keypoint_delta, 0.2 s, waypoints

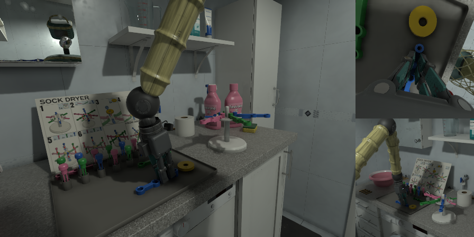R -54 279 488, 17 97 15, 63 1 -78, 11. Base. Camera 307, -1 22 98, 100 5 0

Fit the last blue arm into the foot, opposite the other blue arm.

R500495500507500492493500509 B500500500
